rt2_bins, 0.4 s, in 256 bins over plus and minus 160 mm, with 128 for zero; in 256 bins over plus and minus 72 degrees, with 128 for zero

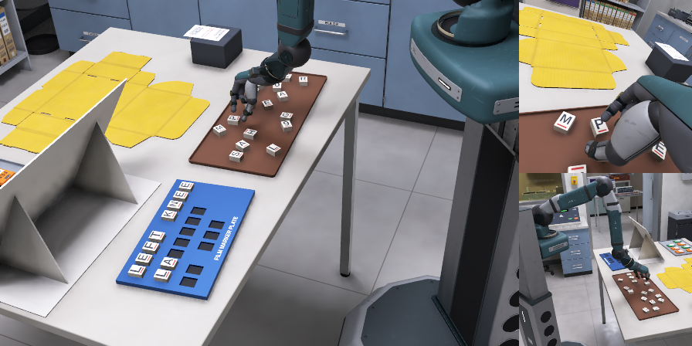R 446 -353 49, 36 11 -93, 30 -95 0, 21, tips 15 22 124, 15 72 125, 6 43 74. Base. Camera 689 1049 937, -16 -78 -61, -97 23 -5

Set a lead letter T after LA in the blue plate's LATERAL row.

0 99 74 122 128 129 116 198 128 128 128 128 128 128 128 128 128 128 128 128
